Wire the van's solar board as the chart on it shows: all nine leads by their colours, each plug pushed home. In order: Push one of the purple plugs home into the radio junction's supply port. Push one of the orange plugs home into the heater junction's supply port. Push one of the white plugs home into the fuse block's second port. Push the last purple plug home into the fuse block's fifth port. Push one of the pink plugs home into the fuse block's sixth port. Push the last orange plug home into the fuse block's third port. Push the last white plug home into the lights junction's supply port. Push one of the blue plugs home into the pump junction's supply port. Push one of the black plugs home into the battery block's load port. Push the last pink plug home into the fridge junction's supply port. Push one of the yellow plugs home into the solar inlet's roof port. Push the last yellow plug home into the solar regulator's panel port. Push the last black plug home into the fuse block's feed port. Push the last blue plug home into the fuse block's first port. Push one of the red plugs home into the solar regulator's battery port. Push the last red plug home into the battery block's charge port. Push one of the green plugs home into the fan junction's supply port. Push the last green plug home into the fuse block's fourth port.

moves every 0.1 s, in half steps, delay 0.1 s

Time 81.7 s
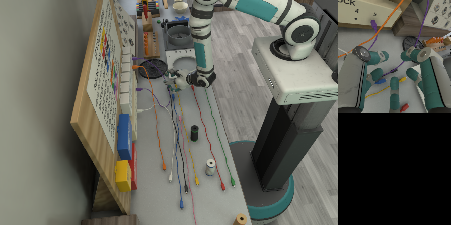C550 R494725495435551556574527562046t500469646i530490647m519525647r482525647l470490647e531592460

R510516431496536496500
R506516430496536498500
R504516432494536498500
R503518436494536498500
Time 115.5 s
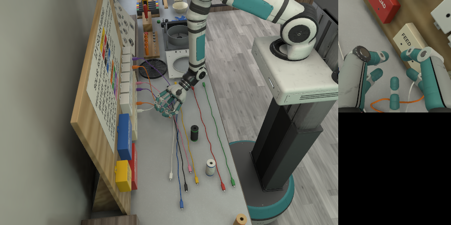C550 R484729444432550446453527584045t500469646i530490646m518525646r482525646l470490646e533596478

R524510408504462496500
R524510408504464496500
R526512406504464496500
R526514406504464496500
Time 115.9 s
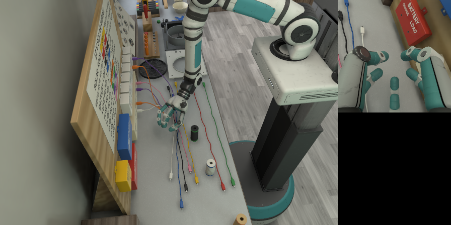C550 R489732423451554432432525569045t500469646i530490646m518525646r482525646l470490646e530596467

R526516406504464496500
R524522410506464497500
R523530414506464497500
R520540425504466498500
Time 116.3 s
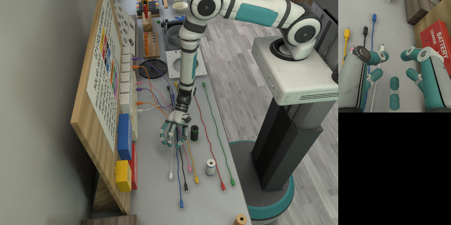C550 R495737402473559424416525548045t500469646i530490646m518525646r482525646l470490646e528599452

R515546439504470498500
R510546457504476500500
R506538472502482500500
R505522488
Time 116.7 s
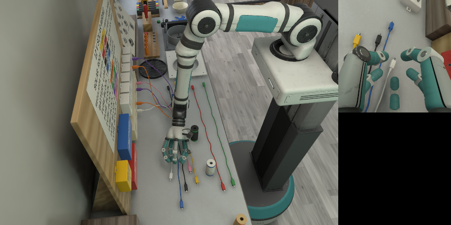C550 R498747389490561422408524530045t500469646i530490646m518525646r482525646l470490646e526608442

R504504498500498500500
hold
R502498502
R498500500
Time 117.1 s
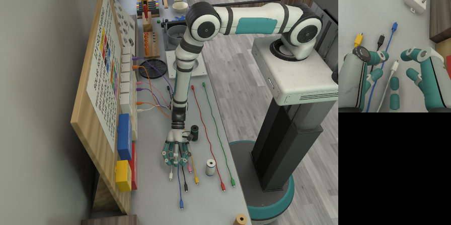C550 R499749388492561421407524528045t500469646i530490646m518525646r482525646l470490646e526611441

R485510487
R472524476
R472534472
R476536476
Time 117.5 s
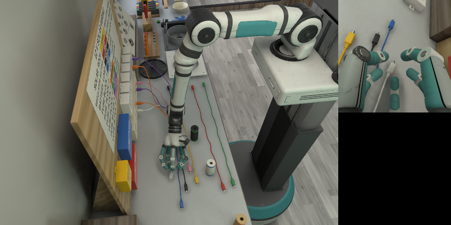C550 R494753384493561421407525528045t500469646i530490646m518525646r482525646l470490646e526615439

R485534485
R497528494t500501500i499501500m499499500r501499500
R502514498t500504500i496502500m497496500r503496500l503501500
R502506500l502502501
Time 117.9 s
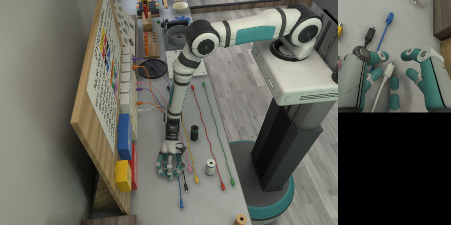C550 R491760381493562422407525528044t500470646i529491646m518525646r483524646l473489645e525624436

Rt500504500i495501500m497496500r502496500l501503501
R502504500t500504500i495501500m497496500r502496500l501503501
Rt500504500i495501500m497496500r502496500l502503501
R500504500t500504500i495502500m497496500r502496500l502503501
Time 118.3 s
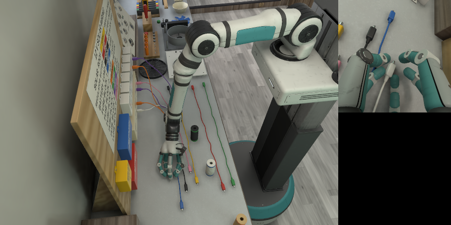C550 R492761381493562422407525528033t500475646i524492647m515520647r486519646l478490645e525624436

Rt500504500i495502500m497496500r503496500l502504501
Rt500504500i495502500m497496500r503496500l499503501
Rt500504501i495502500m497496500r499500500l496503501
R502498500t500501500i498501499m499498499r501497499l500504500
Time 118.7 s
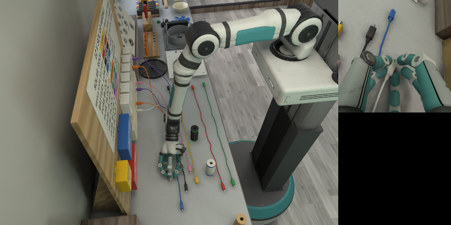C550 R491761381493562422407525528023t500480646i518494647m511516647r489517647l481490646e525625436

R502492500i501500500m500501500r500499500l501504501
R502486500i501499500m501501500r500498500l501505501
R502476500r500497499l501505500
R502464502l502505499
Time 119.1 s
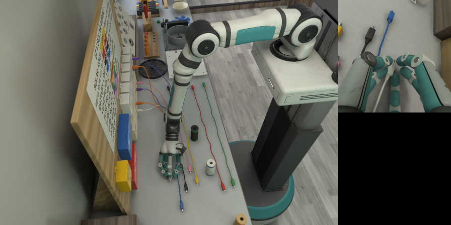C550 R491760380492562422407525528023t500481646i518494647m511515646r489518648l481492648e525624436

R502450502r500496498
R502440502r500495498
R502436502l502505498
R502438502r500494498l503505498
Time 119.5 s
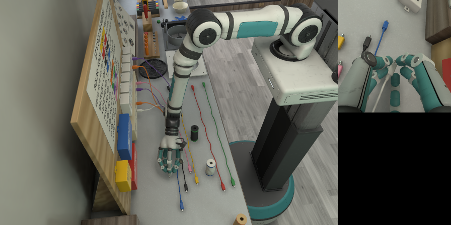C550 R491748380492562422407524528023t500481646i518494647m511515646r489518647l481493647e526614436

R502460500
R502486500r500493498l503506498
hold
Rr500492497
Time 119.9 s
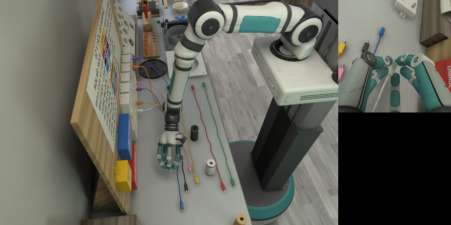C550 R492742380492562422407524528023t500481646i518494647m511515646r489518647l481493647e528606436

hold
Rr500492497
R502496504r500492497l503507498
Rr500491497
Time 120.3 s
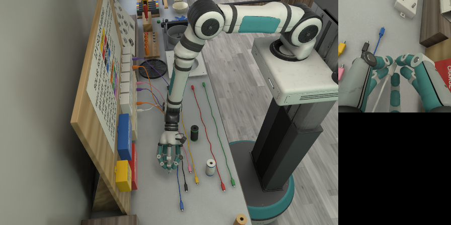C550 R491742380492561422407524528023t500481646i518494647m511515646r489517647l481493647e527606436

hold
R504498502
Rr499490497l503508497
R502498502
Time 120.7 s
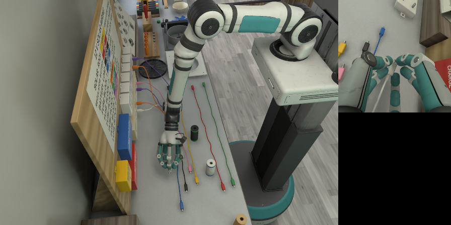C550 R492742381492561422407524528023t500481646i518494647m511515646r489517647l481493647e527606436

hold
hold
Rr499489496l504509497
R501484506500504500500
R501462512500516500500
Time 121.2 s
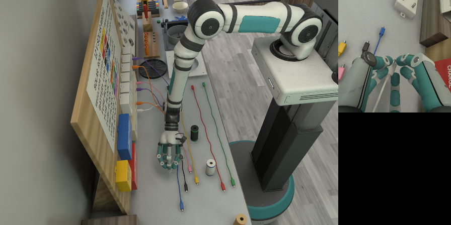C550 R492742381492561421407524528023t500481646i518494647m511515646r489517647l481493647e527606436

R500446522500526500500
R499442534500532500500r499488495l504510497
R496444546500536500500
R495450554500536500500
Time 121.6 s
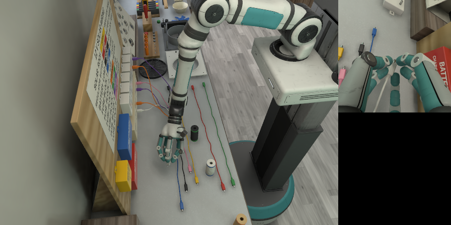C550 R491732385479562424414525544023t500481646i518494647m511515646r489517647l481493647e531595438

R495454558500534500500
R495458560500534502500r498488496l505511496
R495460562500536502500
R495462560500536500500
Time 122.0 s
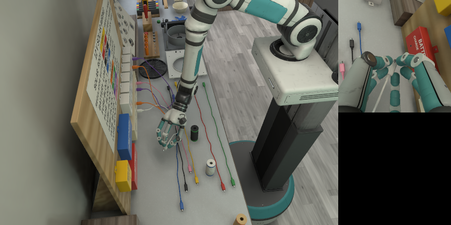C550 R489721398459562433429524566022t500481646i518494647m511515646r490516647l481493647e535583443

R493464560500536500500l505512496
R491466557500536500500r497487495
R491466559500536500500l506512496
R491464561500536500500
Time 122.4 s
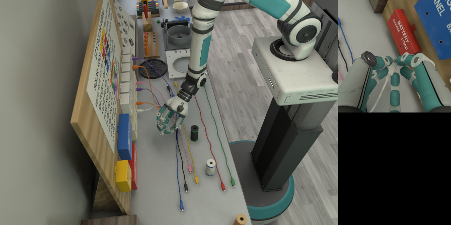C550 R486714411442562447450525583022t500481646i518494647m511515646r489516647l481493647e540575447

R487464563500536500500l506512495
R483466563500536500500l506513495
R475468558500536502500r498486495
R465474553502536502500l506513495
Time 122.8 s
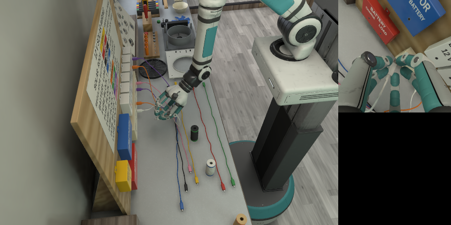C550 R483706425430562464474525593023t500481646i518494647m511515646r489517647l481493647e546567449

R458482543502534500500
R451488530500532500500
R452496518500528500500
R459500509500522500500r497485494
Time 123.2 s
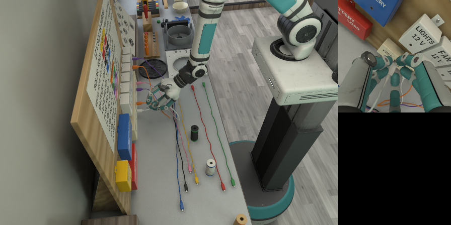C550 R473702436423561484499525597023t500481646i518494647m511515646r489517647l481493647e548565448

R474500504500516500500l506514494
R490498501
hold
Rr497484494l507514494
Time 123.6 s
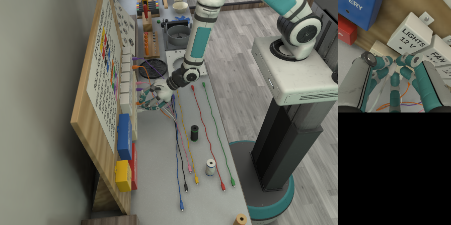C550 R467703437422562493511525596023t500481646i518494647m511515646r489516647l482493647e547567445

hold
Rl507515494
R496498502
R484498501
R476498500r497483494
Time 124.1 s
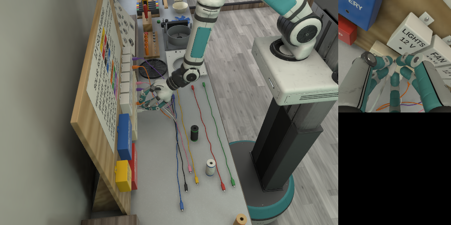C550 R466702437422562493511525596023t500481646i518494647m511515646r489516647l482493647e547567445

R476498500
R478498500
R482498500l507516494
R488498501
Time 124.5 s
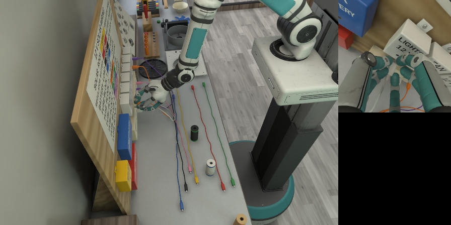C550 R461703436422562493511525596023t500481646i518494647m511515646r489516647l481493647e545568445

R492498501
R494498501r497482494
R494498501
R496498504500500502500l508516493
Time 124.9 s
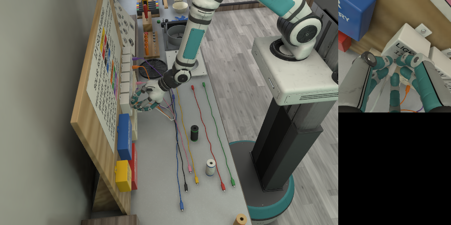C550 R458703436422562493511525596023t500481646i518494647m511515646r489517647l481493647e544569445

R496496504499500506500r498482493
R496498502499500514500r498481492
R496498502498500522500
R496498502498500528500l509517493
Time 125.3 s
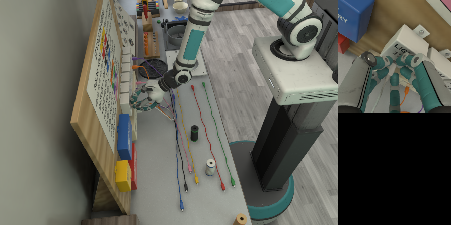C550 R457703436419558493510525596023t500481646i518494647m511515646r488517648l481493647e543571445

R496498502497500530500r499481492
R496496502498500524500
R494496501499500514500r499480491
hold
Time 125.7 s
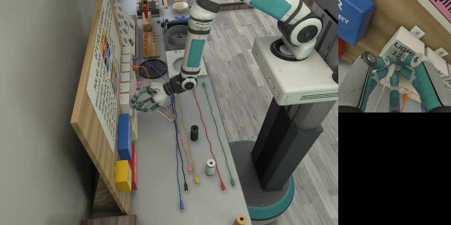C550 R458702436410543492505528596023t500481646i518494647m511515646r488517647l481494647e539577444

Rr500480491
Rr500480491l510517492
R492494501
Rt500501500i499501500m499499500r500487494l507511495
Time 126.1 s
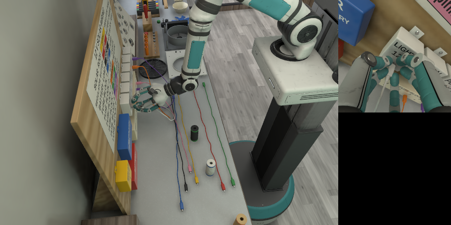C550 R458703436409542492505528596023t500481646i518494647m511515646r488517647l481494647e538578444

R494496501t500504500i497501500m498497500r501495498l502503499
R496496502t500498500i502499500m501502500r500499499l500501499
R498496502t500494500i506498500m504505500r497501499l496500499
R502498502t500491500i509497500m506508500r495504499l493500499
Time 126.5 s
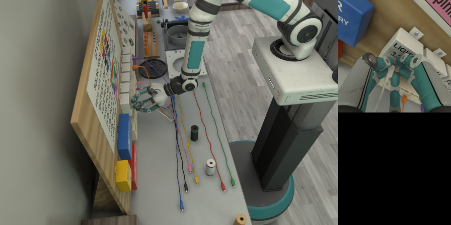C550 R457702436409541492504528596023t500481646i517494647m511515646r488518647l480492647e538578444

R510500503500500502500r494504499l493500499
R518502503500500502500r495504499l494500499
R524506504500500504500r498502500l498500500
R526512504499500506500t500501500i499501500m499499500r501501501l500499501
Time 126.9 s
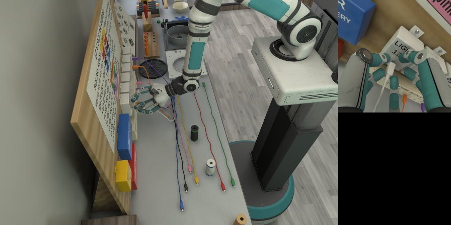C550 R459703436409540492504528596038t500474646i525492647m516521647r483522646l473492645e538578444

R522516504499500508500t500505500i495502500m497496500r504497501l504500501
R516514503499500510500t500508500i492503500m495493500r505494501l507502501
R512512503t500510500i489503500m493491500r506491500l510503500
R506508502t500510500i492502500m493491500r507490500l511504500
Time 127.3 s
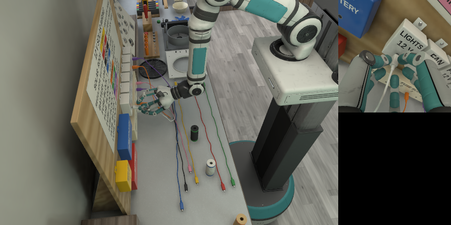C550 R463706437406534492502529596028t500479646i520494647m513517647r486519647l477493647e535583444

R502504502t500505500i494502499m496495499r504495499
R502502502t500504500i496502499m497496499r504495499
R500498502t500501499i497501498m498497498r502497498l503501498
R496494502t500505497i493502496m495494496r505494496l506502496
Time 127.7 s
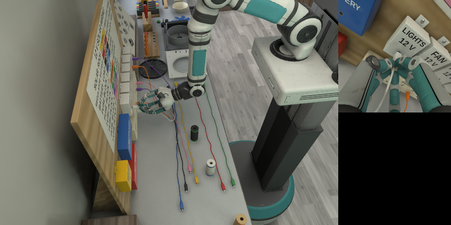C550 R463708437406534492502529596011t500487647i513496646m508510646r491512646l486496647e534585443

R492492501t500501500i499500500m500499500r501499500l502500500
R488492501t500501500i498501499m499498499r502498499l503500499
R482494500t500504498i494502497m496495497r504495497l507502497
R478496500i493503496m496494496
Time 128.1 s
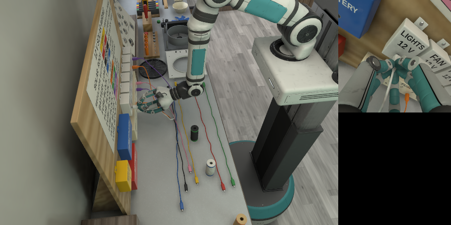C550 R462707437406535492502529596007t500488646i511496646m506509645r492510646l488496646e535584444

R476498500i494502497m497495497l506502497
R476498500t500504498i494502497m497493497r505495496l507502496
R482500500t500505498i493503496m497492496r505494496l508502495
Rt500506497i492503495m496491495r506493495l509503494
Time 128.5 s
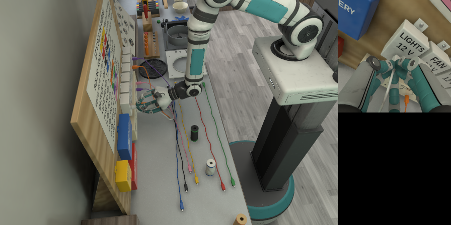C550 R460706436407535492503529596005t500490645i510497645m504509645r492509645l489496645e534585444

R488500501
R494500501i491503495l510503495
R496500502t500500499i497501497m499496497r504497497l504501497
R498500502t500489501i509497500m507506500r496508500l492498500
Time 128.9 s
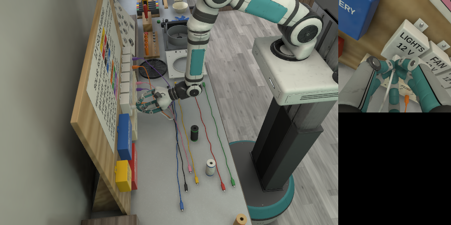C550 R460707436406534492502529596005t500490645i510497645m505509645r492509645l489496645e534585444

R502500502t500482501i518494501m513514501r491515501l483495501
R506498502t500482502i519494503m514516503r490516502l482494502
R512488503500500496500t500488501i514495502
R518476503501500494500i506498501m504506501l494498501
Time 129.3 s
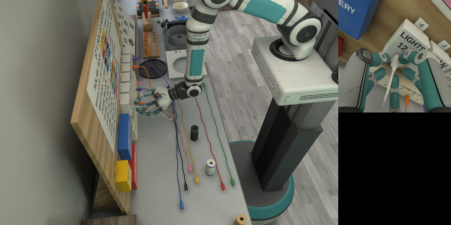C550 R460707436407535492503529596038t500472646i526492646m516522646r484522646l474492646e534585444

R522462504501500492500t500498500
R524454504501500492500
R516468503501500494500
R508488503
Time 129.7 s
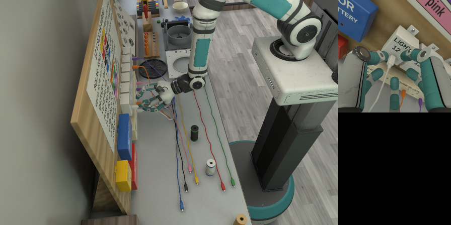C550 R465699437409540492504528596046t500469646i529490647m518525646r482525647l471491647e540575444

hold
hold
R524486496498488500500
R549476488498476498500
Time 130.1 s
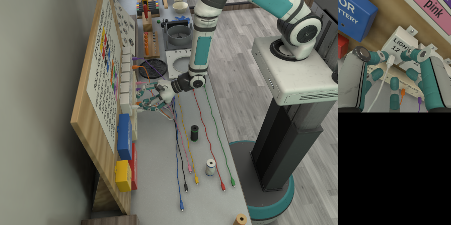C550 R466698436409541491503528596046t500469646i529490647m518525646r482525647l471491647e542573444

R558484477500470496500
R555500462502464494500
R547516448502462494500
R541528439501462494500
